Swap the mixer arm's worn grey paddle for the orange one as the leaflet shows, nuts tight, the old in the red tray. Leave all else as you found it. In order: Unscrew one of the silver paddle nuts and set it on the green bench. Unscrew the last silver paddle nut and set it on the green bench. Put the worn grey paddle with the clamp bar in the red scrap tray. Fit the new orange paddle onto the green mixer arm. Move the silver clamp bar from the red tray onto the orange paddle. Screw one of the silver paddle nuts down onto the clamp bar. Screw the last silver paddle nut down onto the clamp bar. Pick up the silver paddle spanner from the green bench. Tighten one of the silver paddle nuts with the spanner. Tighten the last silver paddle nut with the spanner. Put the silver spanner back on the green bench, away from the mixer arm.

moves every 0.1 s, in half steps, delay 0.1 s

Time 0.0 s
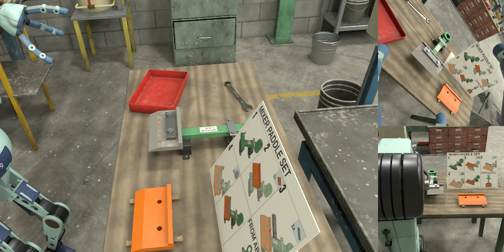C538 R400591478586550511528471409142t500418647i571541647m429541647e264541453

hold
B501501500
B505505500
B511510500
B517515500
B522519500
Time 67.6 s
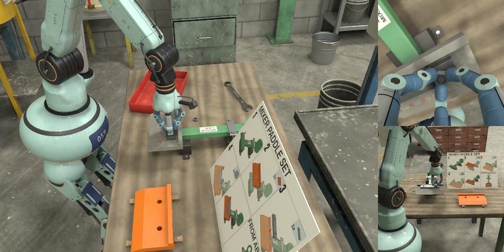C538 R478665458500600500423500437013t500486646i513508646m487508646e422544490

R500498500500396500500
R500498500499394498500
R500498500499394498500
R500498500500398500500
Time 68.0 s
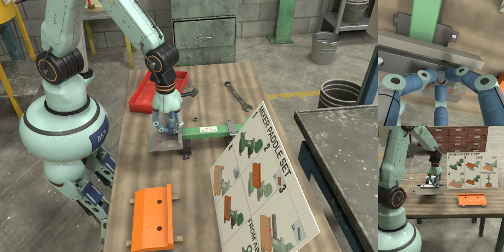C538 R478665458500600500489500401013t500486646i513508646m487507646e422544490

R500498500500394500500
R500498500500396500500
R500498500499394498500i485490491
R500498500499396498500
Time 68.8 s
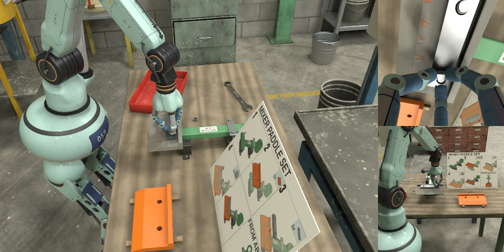C538 R477664458499600500599501490013t500485646i513507646m487507646e422544490

R500498500499398498500
R500498500499396498500
R500498500500394500500
R500498500498396501500
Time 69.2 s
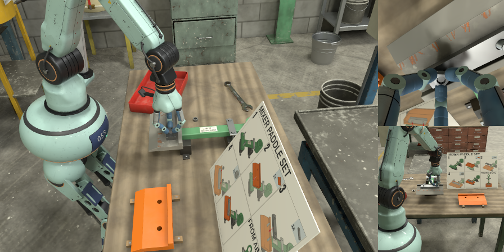C538 R477664458500600500578500563013t500485646i513507646m487507646e422544490

R500498500499396498500
R498498501499396498500
R500498500500394500500m516492491
R500498500498396501500
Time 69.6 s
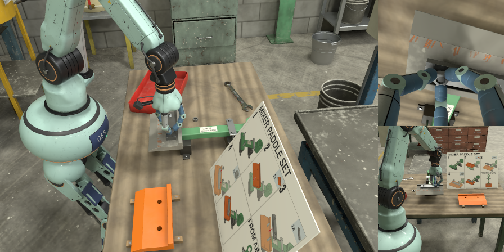C538 R477664458500600500511500599013t500485646i513507646m487507646e422544490

R500498500499396498500
R498498501499396498500
R498498501500398500500
R500498500500430500500
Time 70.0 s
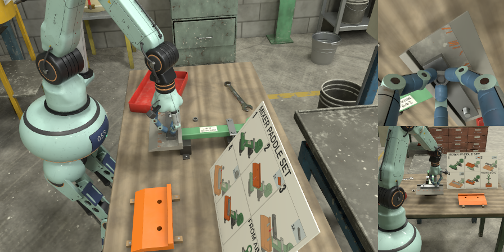C538 R477664458500600500438501578013t500485646i513507646m487508646e422544490

R500500500500474500500
hold
R498498501500500500500
Rt500511495i487492492m514492492
R500500500500502500500t500505498i494497497m506497497
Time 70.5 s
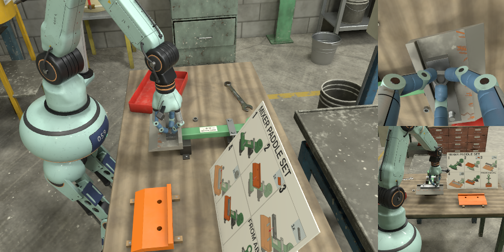C538 R477664458500600500422500563013t500485646i513507646m487508646e422544490

R500498500500506500500t500499500i501500500m499500500
R500498500500518500500t500497500i502501500m498501500
R500500500500532500500t500496500i504502500m496502500
R500500500500558500500t500494500i505504500m494503500
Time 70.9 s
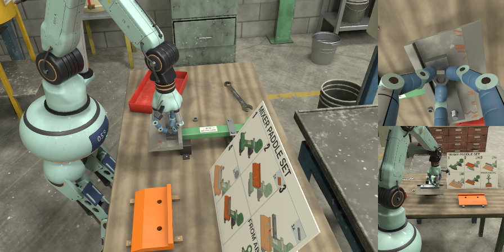C538 R477664458500600500432500573019t500482646i516508646m485509647e422544490

R500500500500584500500m495502500
R500500500500600500500m497501500
R500500500501604502500i501501500
R500500500501604502500
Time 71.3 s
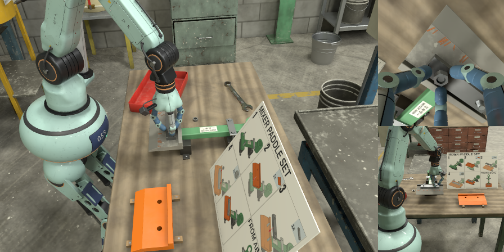C538 R477664458500600499493501600029t500477647i520511647m480511647e422544490

R500500500500606500500
R500500500500604500500
R500500500502604499500
R500500500502604499500
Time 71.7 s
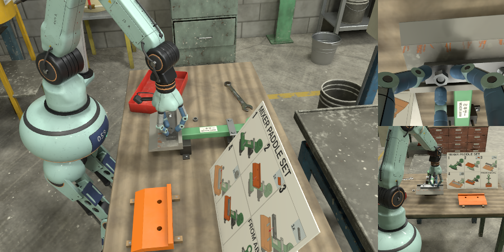C538 R477664458500600500566500575029t500477647i520511647m480511647e422544490

R500500500501604502500
R500500500501604502500
R500500500500602500500
R500500500500604500500
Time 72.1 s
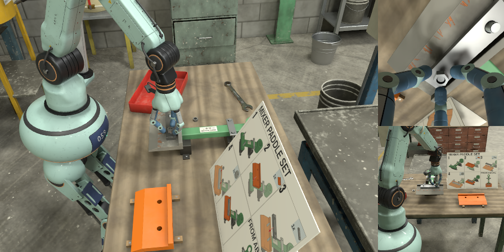C538 R477664458499600500600501507029t500477647i520511647m480511647e422544490

R500500500502604499500
R500500500502606499500
R500500500501604502500
R500500500501604502500
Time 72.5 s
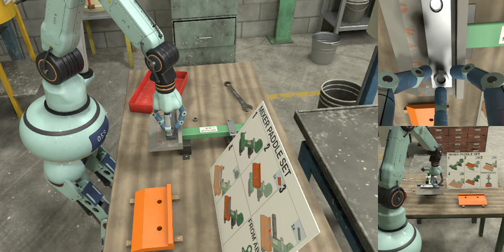C538 R477664458500600500582500442029t500477647i520511647m480511647e422544490

R500500500500606500500
R500500500500602500500
R500500500502604499500
R500500500502604499500
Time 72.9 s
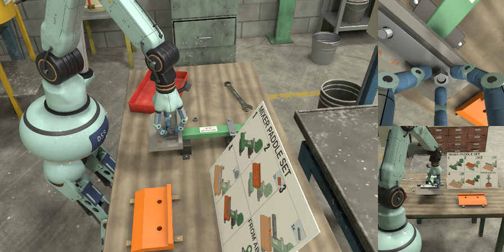C538 R477664458500600501508501400029t500477647i520511647m480511647e422544490

R500500500500604500500
R500500500501604502500
R500500500501606502500
R500500500500604500500
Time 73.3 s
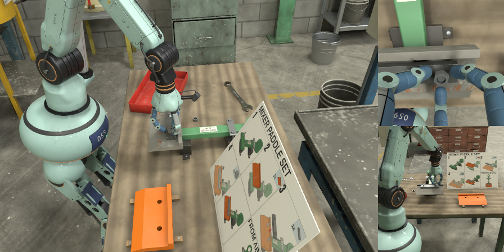C538 R477664458500600501443501418029t500477647i520511647m480511647e422544490

R500500500500602500500
R500500500500570500500
R500500500
R500500500500504500500
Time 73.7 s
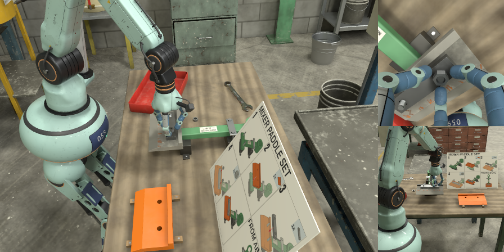C538 R477664458500600500407500464029t500477647i520511647m480511647e422544490

R500500500500500500500
hold
Rt500504500i497498500m503499500
Rt500505500i496497500m505498500
Rt500505500i496497500
Rt500505500i495498500m505497500
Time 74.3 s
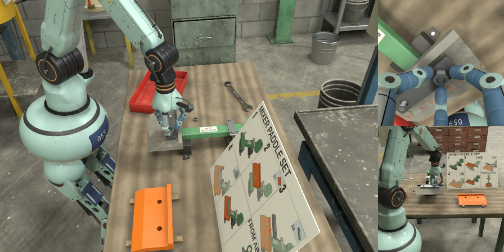C538 R477664458500600500407500464022t500481647i517509647m483510647e422544490

Rt500505500i495498500m505497500
Rt500503500i495498500m505497500
Rt500502499i497498499m503498499
Rt500507496i492495495m509495495
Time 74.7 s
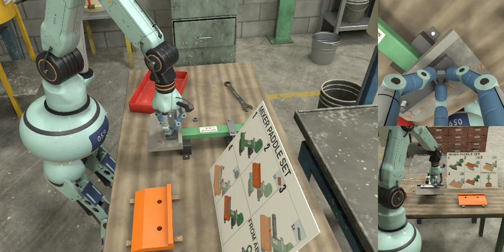C538 R477664458500600500407500464014t500485647i513507647m487508647e422543490

Rt500512494i486492491m515491491
Rt500514493i484491490m517490489
hold
R500500500500488500500
R500498500500470500500m516491490
R500498500500442500500
R500500500500414500500
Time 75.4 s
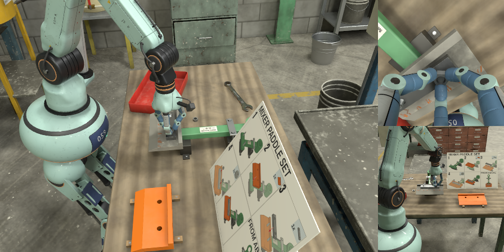C538 R477664458500600500411500455013t500485646i513507646m487507647e422544490

R500498500499398498500
R500498500499398498500
R500500500500396500500
R500498500500396500500
